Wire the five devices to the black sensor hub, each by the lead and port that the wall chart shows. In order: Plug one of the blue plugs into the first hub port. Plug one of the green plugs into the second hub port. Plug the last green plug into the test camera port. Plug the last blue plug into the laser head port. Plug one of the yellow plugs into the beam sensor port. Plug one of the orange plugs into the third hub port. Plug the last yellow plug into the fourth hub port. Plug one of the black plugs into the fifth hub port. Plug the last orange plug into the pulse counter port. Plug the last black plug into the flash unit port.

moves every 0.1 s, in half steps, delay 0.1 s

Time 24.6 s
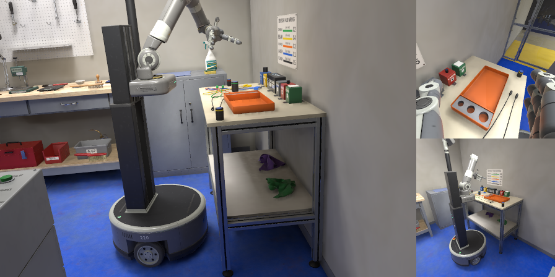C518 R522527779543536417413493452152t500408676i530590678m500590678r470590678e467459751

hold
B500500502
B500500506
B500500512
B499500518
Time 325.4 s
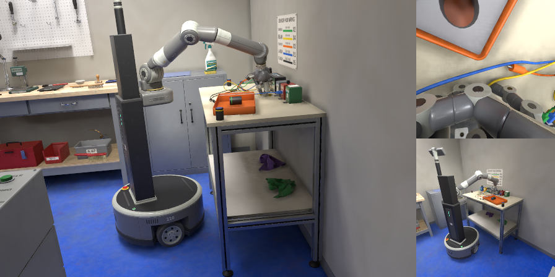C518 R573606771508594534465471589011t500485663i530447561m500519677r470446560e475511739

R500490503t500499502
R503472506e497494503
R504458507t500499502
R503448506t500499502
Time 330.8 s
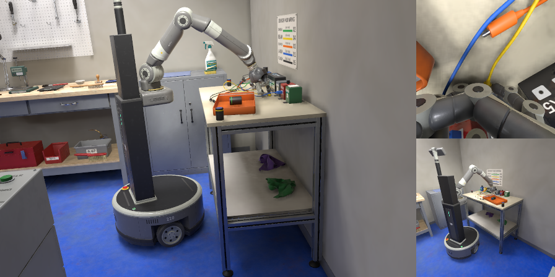C518 R580606769544589506548471583015t500483663i530447561m500521677r470446560e466491759

Rt500512499m500503502
Rt500521493m500493501
Rm500492501
Rm500492501
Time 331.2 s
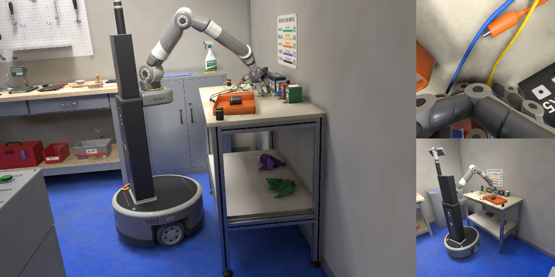C518 R580606769544589506548471583008t500491663i530447561m500522679r470446560e466490759

Rt500507497m500488499
R499510499m500486496
R499512499499500501500m500485494
R497512497m500488495
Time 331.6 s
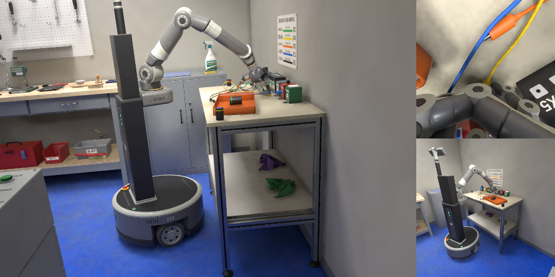C518 R580605769545589506547470583000t500504657i530447561m500519681r470446560e466490759

Rm500490495
Rm500492496
Rm500493496
Rm500493496
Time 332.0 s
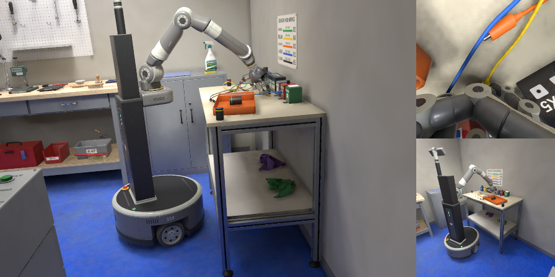C518 R580606769545589506547470583000t500505657i530447561m500516678r470446560e466490759

Rm500493497
hold
R497500500m500493499
R499492499m500492500
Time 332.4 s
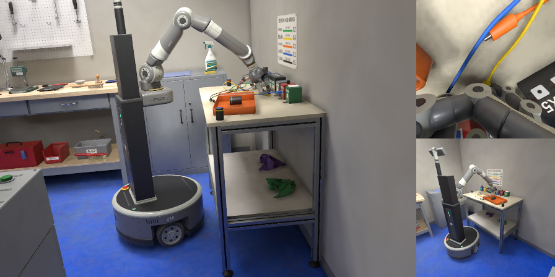C518 R580606769545589506547471583000t500505656i530447561m500517677r470446560e466490759

R499480493m500496500
R498472483m500499500
R494478467m500501499
R492492456
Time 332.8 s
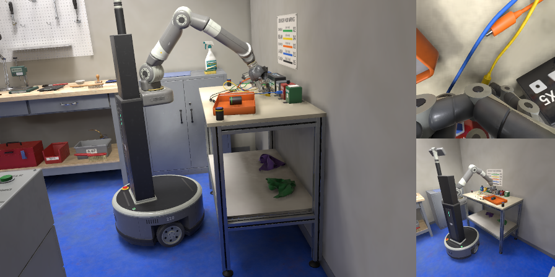C518 R579602767544589505548471583000t500504657i530447561m500516679r470446560e464489759

R490508460
R491520470
R495522483
R497522494
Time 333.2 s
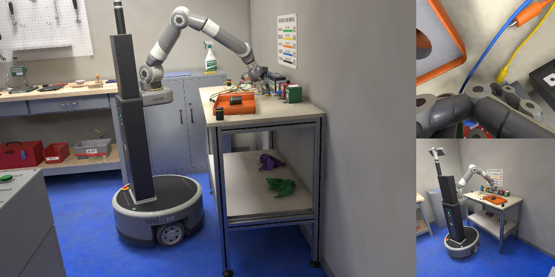C518 R578603759544589505548471583000t500505657i530447561m500517678r470446560e463490754

R499514501m500499500
R501506507
R504506516
R506506524m500499501
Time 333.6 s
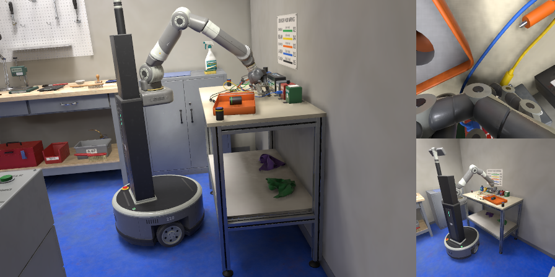C518 R578606758545589505548471583000t500505657i530447561m500517678r470446560e464491754

R509506530
R509506527
R506506521m500500501
R504506513m500501501
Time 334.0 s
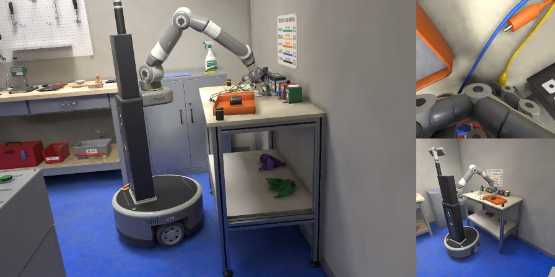C518 R579605763545589506548471583000t500504657i530447561m500516678r470446560e465491757

R501500504m500502501
R500492497
R497472494
R495454494m500500499
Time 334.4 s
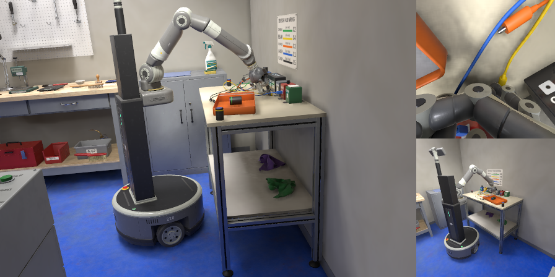C518 R579605764544589506548471583000t500504657i530447561m500518679r470446560e465490757

R492446497m500499499
R490450501
R494468503
hold
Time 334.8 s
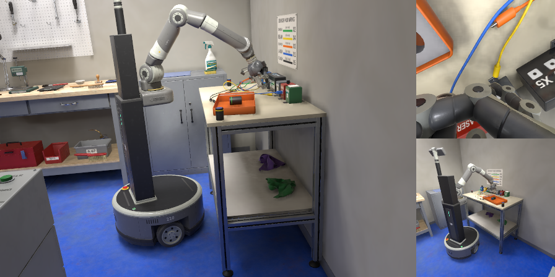C518 R578594764545589505548471583000t500504657i530447561m500518678r470446560e460486758

hold
R500502500
Rt500499506m500505500
Rt500481509
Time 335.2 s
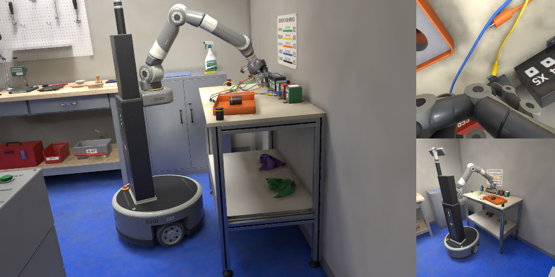C518 R578593764544589505548471583000t500504657i530447561m500518678r470446560e459486758

Rt500481509
Rt500483506
Rt500491502
Rt500495501
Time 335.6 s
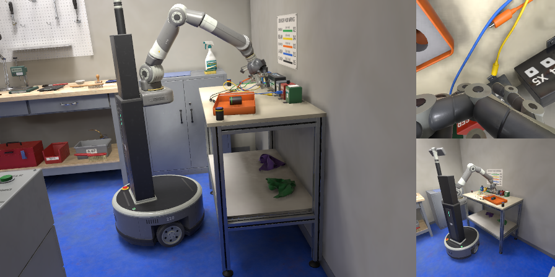C518 R578593764544589505548471583011t500488666i530447561m500522678r470446560e459486758

hold
hold
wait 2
R505506509500498500500
R512514519500496497500
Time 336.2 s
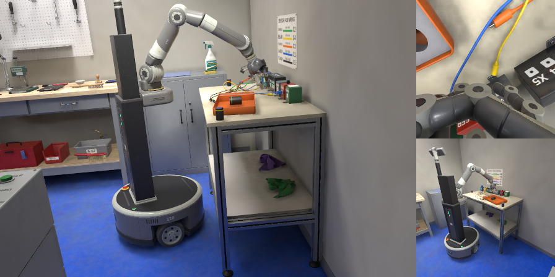C518 R578593764544589506547471583016t500483667i530447561m500522678r470446560e459486758

R516522523500496497500
R516526526500494497500
R513528523500494497500
R511528517499494496500
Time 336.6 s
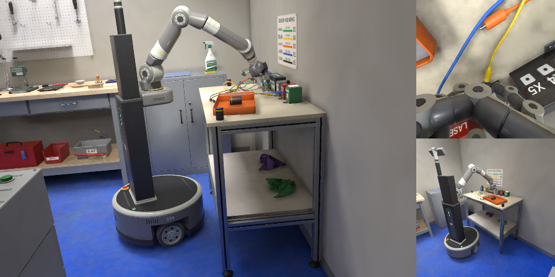C518 R581598769546589508544470585016t500483667i530447561m500522678r470446560e463488759

R508526512499494496500
R505524509500496497500
R503518506
R501514504500498500500
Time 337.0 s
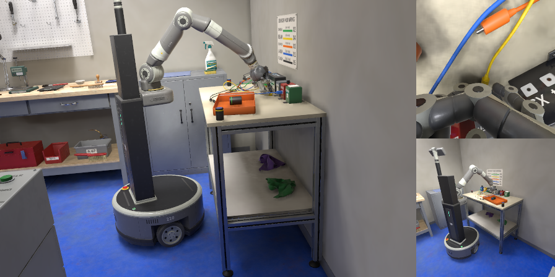C518 R583604772547588509540470587016t500483667i530447561m500522678r470446560e466491758

R501510501
R501508499
R500504500
Rt500501497
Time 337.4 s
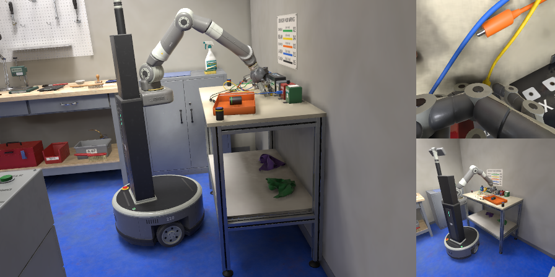C518 R583606772547588509539470587015t500484666i530447561m500522678r470446560e467492758

Rt500498497
Rt500496498
Rt500499499
Rt500501501m500501499
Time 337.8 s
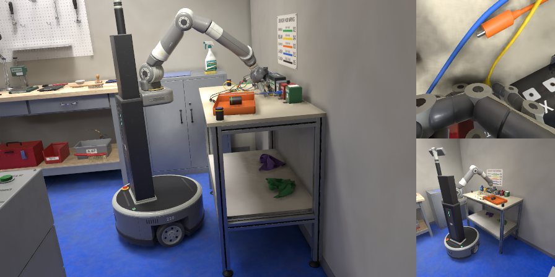C518 R583606772547588509539470587017t500482664i530447561m500522678r470446560e468492758

hold
Rt500507497m500496500
Rt500507495
Rt500505496
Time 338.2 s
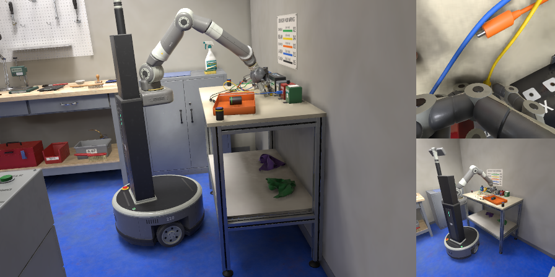C518 R583606772547588509539470587012t500486663i530447561m500521678r470446560e468492758

Rt500502497m500496500
Rt500501497m500495500
Rt500498497m500494499
Rt500498499m500493499
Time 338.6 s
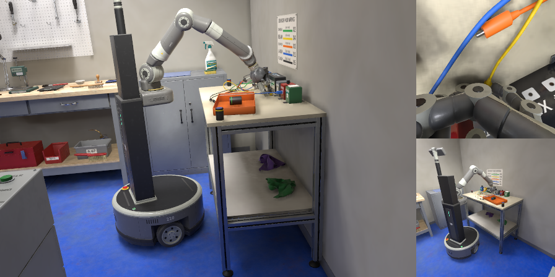C518 R583606772547588509539470587006t500489658i530447561m500519679r470446560e467492758

Rt500498503m500493498
Rt500499505m500494498
Rt500499506m500496497
Rt500498507m500499497
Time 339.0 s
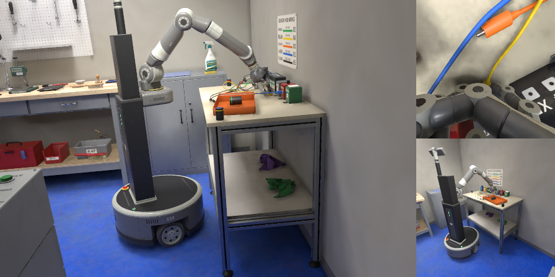C518 R583605772547588509539470587005t500488660i530447561m500517678r470446560e467492758

Rt500498506m500500498
Rt500499504m500501499
Rt500501501m500502501
Rt500502498m500503503
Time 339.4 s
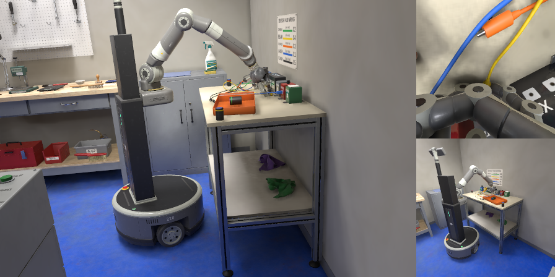C518 R583606772547588509539470587009t500486667i530447561m500518676r470446560e467492758

Rt500500497m500501503
Rt500497498m500500501
R500502500t500499499m500499501
Rt500500501m500498500
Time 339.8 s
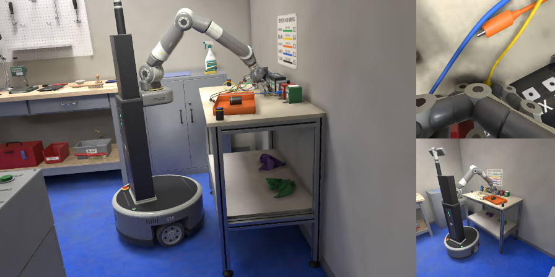C518 R583606772547588509539470587011t500485664i530447561m500519679r470446560e467492758

R499502499500496500500t500500502m500498499
R496504498500490500500t500500502m500497499
R494502497500484500500m500497498
R492502497500480500500t500500501
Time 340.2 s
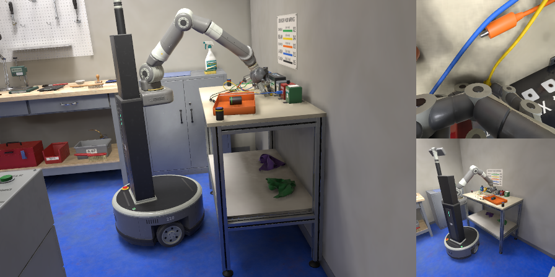C518 R582606772547588512534470589010t500485666i530447561m500518678r470446560e467492756

R492502497500476500500m500498498
R490502495500472500500t500502498m500500499
R490502495500468500500t500501497m500501500
R490502495501464501500t500499497m500501501
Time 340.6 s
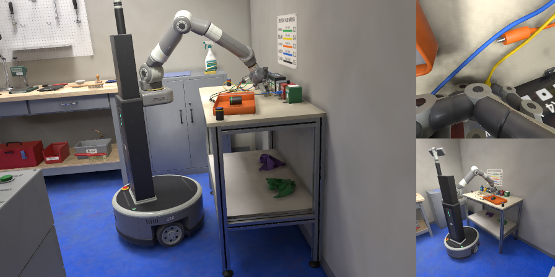C518 R580606772544588520516470594009t500486666i530447561m500518677r470446560e465495747

R493500495501464501500t500497497m500500502
R493500495500464500500t500497497m500499503
R492502497500462500500t500500501m500498502e501542450
R492502497501462501500t500502502m500497501e505544455
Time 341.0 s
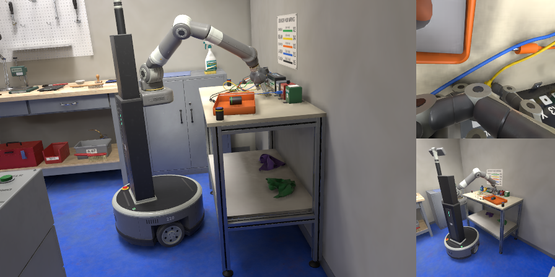C518 R578606771537588531490471595012t500484661i530447561m500520680r470446560e465502737

R493504495501464501500t500503500m500496499e507538469
R493504498500466500500t500505497m500496497
R493504498500474500500t500502496m500500497
R496504498500482500500t500500497m500503498
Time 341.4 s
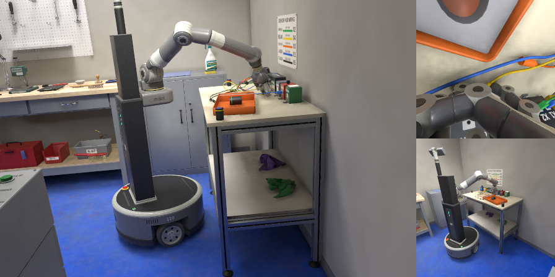C518 R577606771527588540465470589006t500487661i530447561m500517679r470446560e466510729

R496502498t500498497m500504498
Rt500500499m500504499
R497500500t500500502m500501500
Rt500500504m500499502
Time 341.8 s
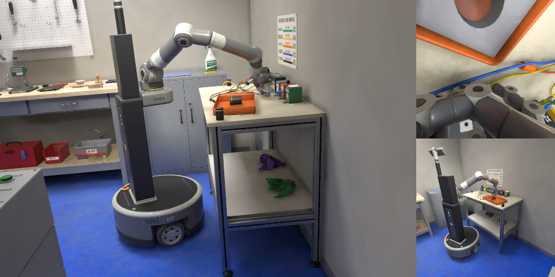C518 R576606770525588541460470587011t500487659i530447561m500521676r470446560e467512728

Rt500500504m500498502
Rt500500505m500498501
Rt500498505m500498500
Rt500496505
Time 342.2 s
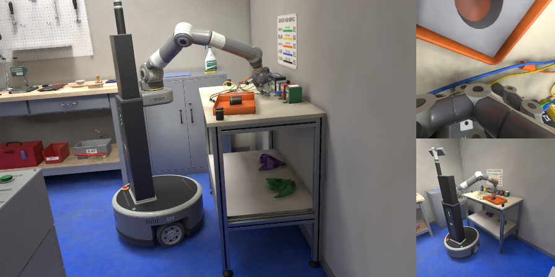C518 R576605770525588541460470587008t500489662i530447561m500521679r470446560e466512728

Rt500492505m500502499
Rt500488505
Rt500485504m500502500
Rt500484503
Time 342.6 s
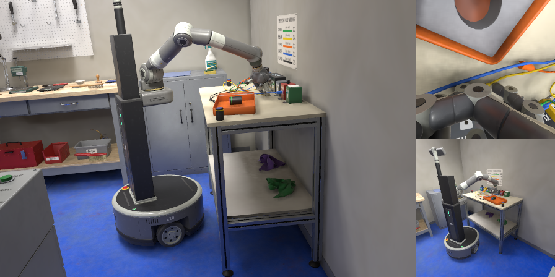C518 R575605770525587541460470587012t500487663i530447561m500522678r470446560e466512728

R501508501t500486501
Rt500491500
Rt500501500
Rt500511501
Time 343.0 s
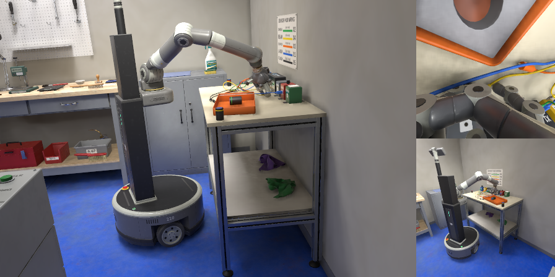C518 R576606770525588541460470587024t500475663i530447561m500523678r470446560e466512728

hold
hold
Rt500505500
hold
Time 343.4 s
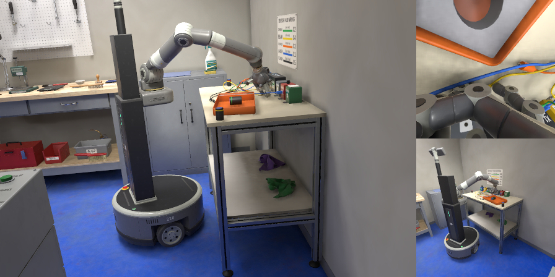C518 R576606770525588541460470587014t500485664i530447561m500523678r470446560e466512728

R500498500
R500490500
R500478500
R500466500
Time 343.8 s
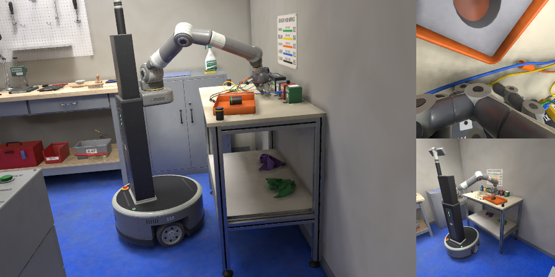C518 R576605770525588541461470587012t500487664i530447561m500523678r470446560e466512728

R500456500500498500500
R500452500
R500456500
R500466500
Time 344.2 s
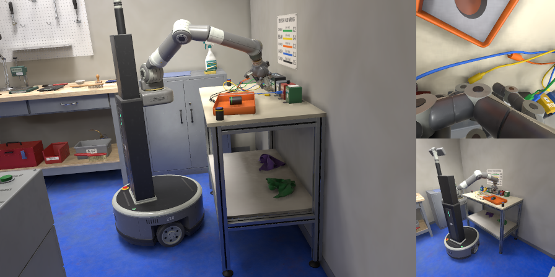C518 R576595770525588542460470587012t500488664i530447561m500523678r470446560e464508730

R500478500
hold
hold
hold
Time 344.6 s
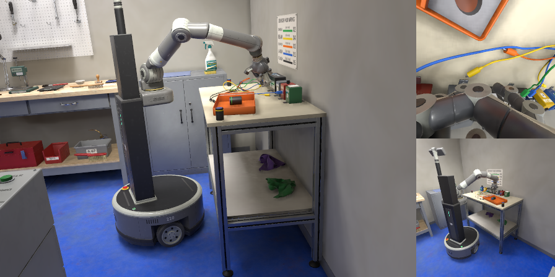C518 R576591770524588542460470587012t500488664i530447561m500523678r470446560e463506731

R493472493
R489446494499504501500
R489438529494516503500
R494448576490530507500
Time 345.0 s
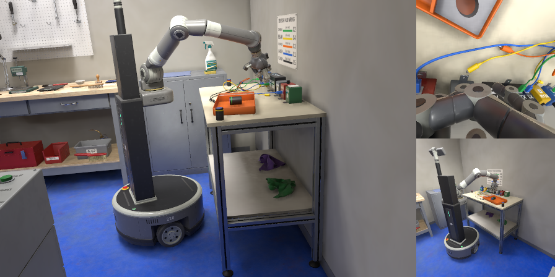C518 R574583769525588540463471588012t500488664i530447561m500523678r470446560e461503732

R501472608486540508500
R507496616484544506500
R508506609487544504500
R506504601487542501500
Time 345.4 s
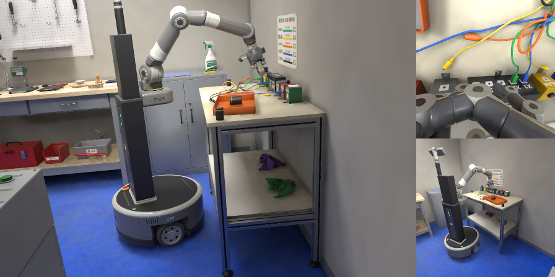C518 R575579793530593523493479597012t500488664i530447561m500523678r470446560e461490751

R506502598489540500500e516484588
R507504599490538498500e523498574
R507508597489538497500e528508569
R506508595489538494500e530512576
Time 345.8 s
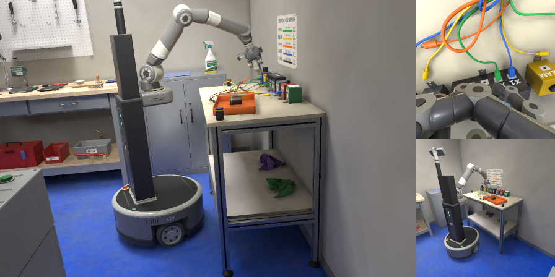C518 R576580814534594505523486596012t500488664i530447561m500523678r470446560e465486770

R507506597489536494500e529514585
R508506591492534494500
R507510584493530493500
R506522574493524493500
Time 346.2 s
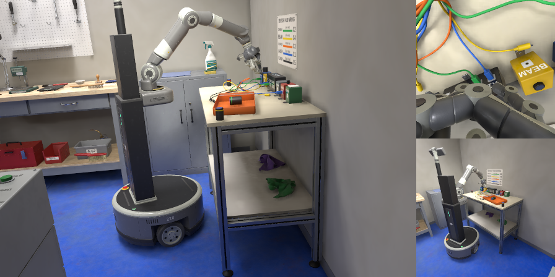C518 R578581834538592489547491588012t500488664i530447561m500523678r470446560e471490788

R506530563495518494500
R506534538497510497500
R502532517
R500524506
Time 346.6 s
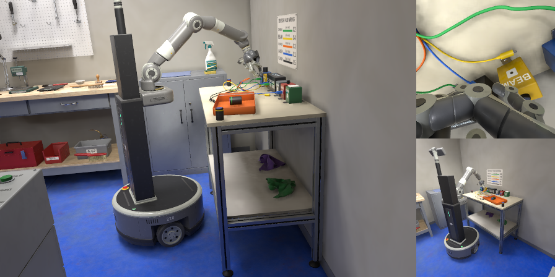C518 R579588845538590482557492582012t500488664i530447561m500523678r470446560e476496801

R500516503
R501508501500500500500
R500502500
hold
